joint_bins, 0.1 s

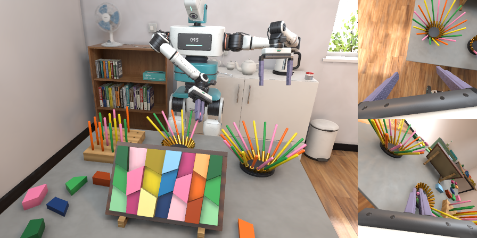R joints 95 -14 -129 91 -147 73 -94, 537 106 124, 83 10 -54, 44 -71 55, 9. L joints 105 91 -85 119 -92 97 -133, 386 451 291, 24 9 -97, 34 -94 0, 128. Torso joints 378. Base. Camera 1652 271 598, -90 -21 -39, -24 97 1

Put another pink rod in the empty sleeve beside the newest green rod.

128 128 128 127 127 128 128 55 128 128 128 128 128 128 128 255 128 128 128 128
